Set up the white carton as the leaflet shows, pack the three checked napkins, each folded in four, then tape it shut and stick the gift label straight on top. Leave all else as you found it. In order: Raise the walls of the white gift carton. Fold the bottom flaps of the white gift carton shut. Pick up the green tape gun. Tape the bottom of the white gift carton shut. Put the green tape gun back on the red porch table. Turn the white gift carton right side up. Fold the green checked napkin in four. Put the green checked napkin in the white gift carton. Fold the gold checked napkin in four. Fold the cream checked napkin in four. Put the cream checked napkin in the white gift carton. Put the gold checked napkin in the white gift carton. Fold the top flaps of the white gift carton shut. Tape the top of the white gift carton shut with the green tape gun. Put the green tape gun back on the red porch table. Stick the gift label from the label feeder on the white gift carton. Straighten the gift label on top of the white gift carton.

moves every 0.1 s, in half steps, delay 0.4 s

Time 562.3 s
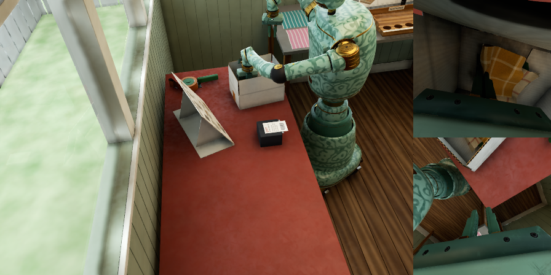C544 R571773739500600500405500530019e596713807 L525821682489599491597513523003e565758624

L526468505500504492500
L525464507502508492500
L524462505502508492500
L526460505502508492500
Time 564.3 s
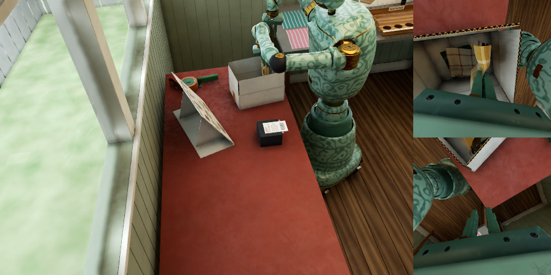C544 R571773739500600500405500530019e596713807 L556790689512599496598487485003e563740620

hold
hold
L502500501
hold
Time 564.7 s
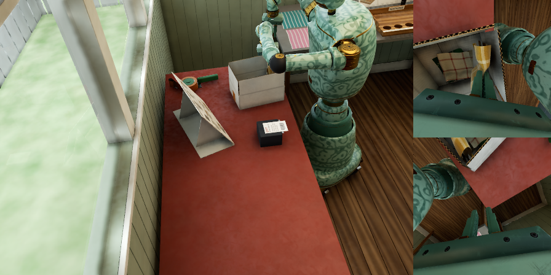C544 R571773739500600500405500530019e596713807 L562790691515599497596485477003e563741621

hold
hold
hold
hold
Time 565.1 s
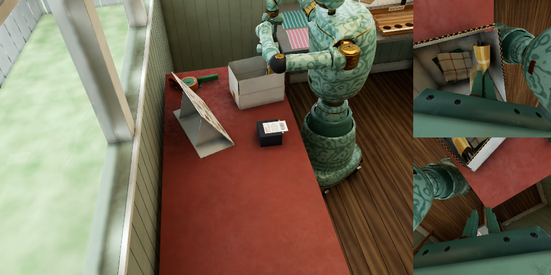C544 R571773739500600500405500530019e596713807 L562790691515599497596484477003e563741621

hold
hold
hold
hold
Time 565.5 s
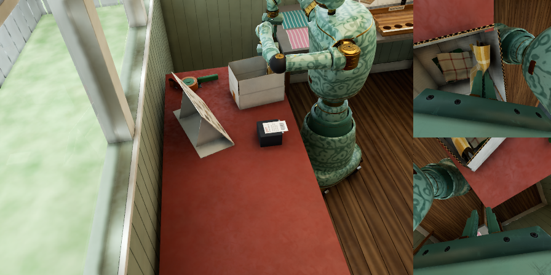C544 R571773739500600500405500530019e596713807 L562790691515599497596484477003e563741621

hold
hold
hold
hold
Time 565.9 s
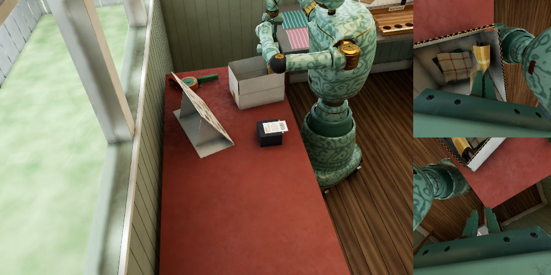C544 R571773739500600500405500530019e596713807 L562790691515599497596484477003e563741621

hold
hold
hold
hold
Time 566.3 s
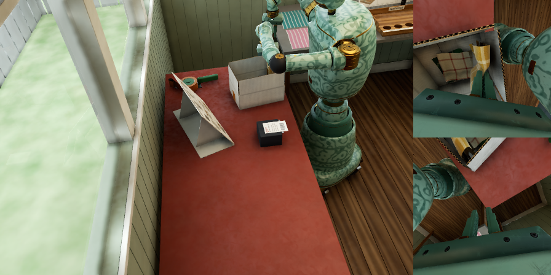C544 R571773739500600500405500530019e596713807 L562790691515599497596484477003e563741621

L502508501501502498500
L504518501501504496500
L506522502501504496500
L506520502
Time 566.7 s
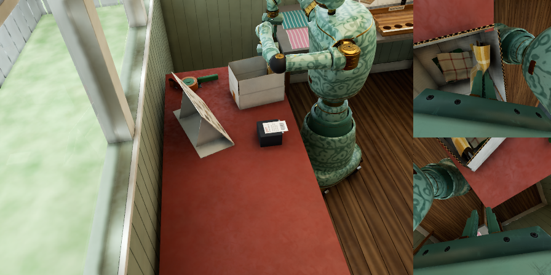C544 R571773739500600500405500530019e596713807 L562790691515599497596484477003e563741621

L504520501501504498500
L504520501
L498520499
L491520495
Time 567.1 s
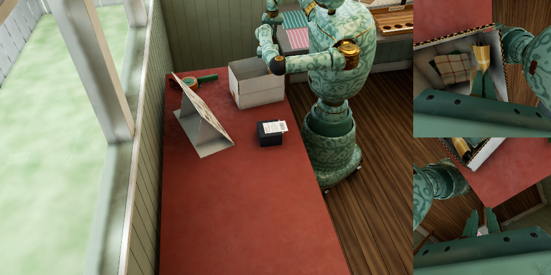C544 R571773739500600500405500530019e596713807 L562794691518598497595482475003e563744621

L490518493500498500500
L487516494500496500500
L483510493500494500500
L479504492500492500500
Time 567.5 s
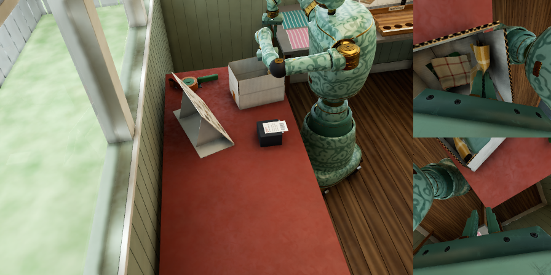C544 R571773739500600500405500530019e596713807 L562798691518598497594482473003e563747621

L476500491500492500500
L476500491498492501500e501506498
L476500491498490501500e500504500
L477502492498490501500
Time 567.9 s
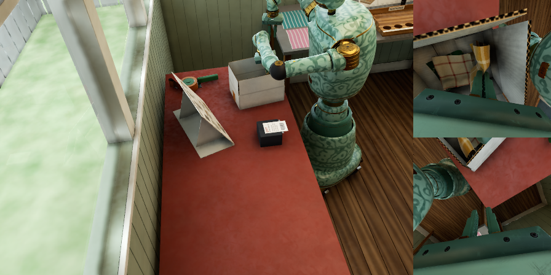C544 R571773739500600500405500530019e596713807 L559802689519598497595481476003e563750620

L477500493498490501500
L479500494498492501500
L479500494499490502500
L476502495499490502500
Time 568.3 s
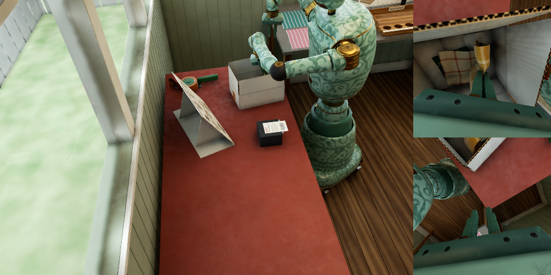C544 R571773739500600500405500530019e596713807 L553802687519598497597481484003e563751620

L476502495497490503500
L479500494497490503500
L488498497
hold
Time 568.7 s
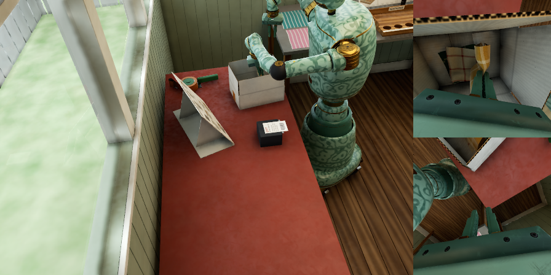C544 R571773739500600500405500530019e596713807 L548802686518598497598482491003e563750620

hold
hold
hold
L492508498499494502500
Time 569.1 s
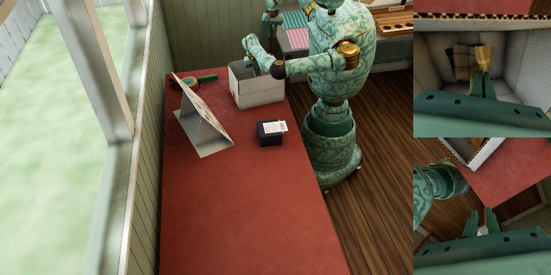C544 R571773739500600500405500530019e596713807 L544802685517599497598483497003e563749620

L484516498496490505500
L482518497496490507500
L480516498498490508500
L480516496498488506500
L480518496498488508500
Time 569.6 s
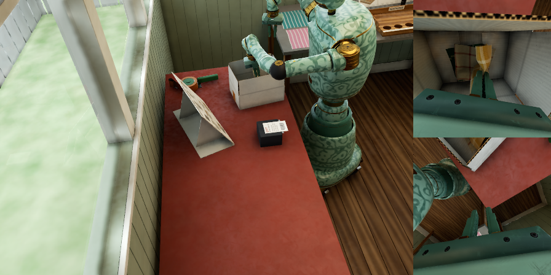C544 R571773739500600500405500530019e596713807 L543804685516599497599484500003e563750620

L480520496497490510500
L482520497497492510500
L482520497497494510500
L480520496497494510500
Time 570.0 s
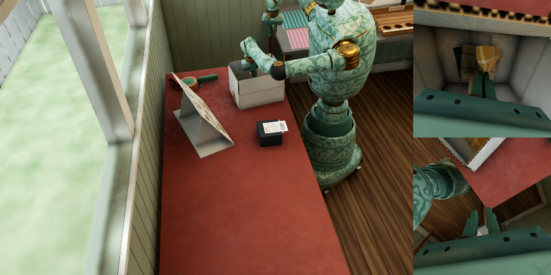C544 R571773739500600500405500530019e596713807 L538808684511599496599489508003e563751622

L480520496497492510500
L482520497497492510500
L482520497499494510500
L482520497499496510500
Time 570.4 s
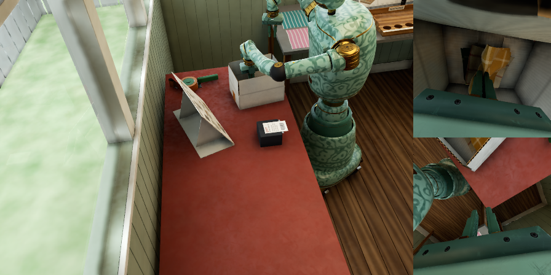C544 R571773739500600500405500530019e596713807 L534812684505600494599496514003e564754622

L480520496499496512500
L480520496499496512500
L482520497497494512500
L485518496497496510500
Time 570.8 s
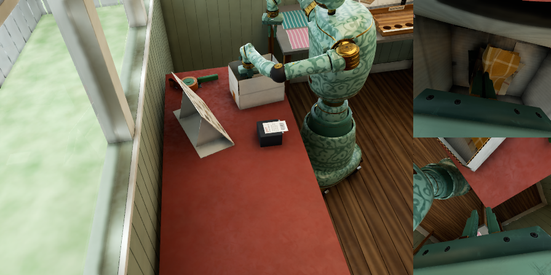C544 R571773739500600500405500530019e596713807 L529817683498600492598504519003e564756623

L490510497500498506500
hold
hold
hold
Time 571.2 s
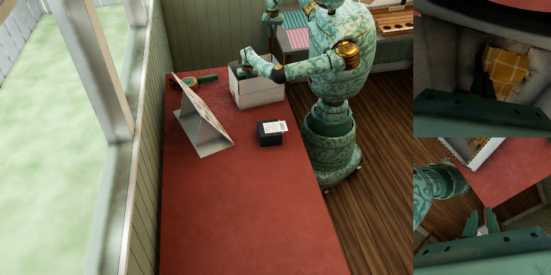C544 R571773739500600500405500530019e596713807 L525822682490599490597512523003e565759624

L492496498497500510519
L485492496495498519522
L487486496495498517500
L492478498497500510503
